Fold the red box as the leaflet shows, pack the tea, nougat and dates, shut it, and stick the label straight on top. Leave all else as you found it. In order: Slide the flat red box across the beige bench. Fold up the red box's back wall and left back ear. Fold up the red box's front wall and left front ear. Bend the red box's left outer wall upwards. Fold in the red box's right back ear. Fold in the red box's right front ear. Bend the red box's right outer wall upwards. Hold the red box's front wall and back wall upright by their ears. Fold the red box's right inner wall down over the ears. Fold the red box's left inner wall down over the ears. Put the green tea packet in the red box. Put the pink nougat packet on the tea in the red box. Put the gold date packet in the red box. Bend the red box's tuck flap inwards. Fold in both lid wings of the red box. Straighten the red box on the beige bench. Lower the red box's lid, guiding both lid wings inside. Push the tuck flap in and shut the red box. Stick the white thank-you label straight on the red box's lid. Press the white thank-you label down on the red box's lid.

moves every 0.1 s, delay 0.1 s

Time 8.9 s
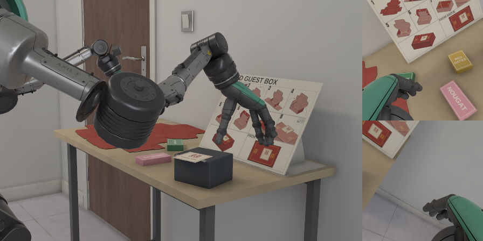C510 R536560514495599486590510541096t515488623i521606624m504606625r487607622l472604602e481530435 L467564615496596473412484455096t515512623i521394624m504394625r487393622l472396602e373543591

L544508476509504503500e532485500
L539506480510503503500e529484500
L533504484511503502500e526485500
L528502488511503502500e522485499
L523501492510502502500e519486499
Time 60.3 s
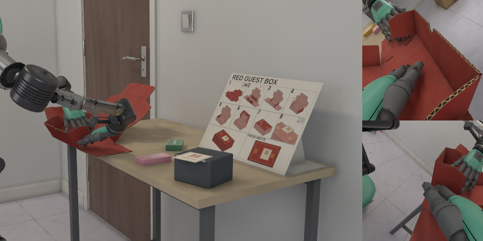C510 R434603632489599512432484572029t555604574i526644596m506651604r482645597l460623585e411536548 L395601699498600505441495581030t556396574i526357597m504346601r482355598l461378585e302547719

R488500530500489500500m499501499r501500500
hold
Ri501500500 Lm500520518
R500501499
R501501497500501500500
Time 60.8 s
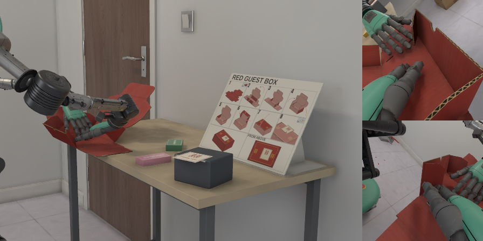C510 R429603644487599510422484560030t555604574i526644597m504654601r483645597l460623585e413540561 L395601699498600505441495581030t556396574i526357596m504346601r482355598l461378585e302547719

R507500483500507500500i502500500
R512500467500513500500
R511499456500517500500 Lm500521519
R504500452500519501500e486476447
R494501452502521502500i499500500m501500500e482467444
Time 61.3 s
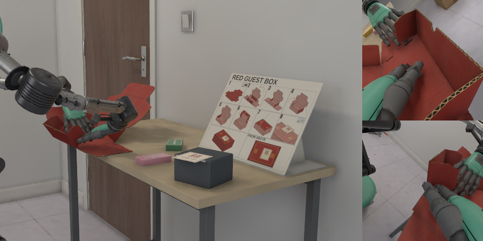C510 R433602630490599512435484575030t555604574i528644597m504654602r483645597l460623585e409533542 L395601699498600505441495581030t556396574i526357596m504346601r482355598l461378585e302547719

R485503454505522503500 Lm500521518
R477505459507523504500
R475506466508522504500
R482505479506516503500
R490505490504510501500
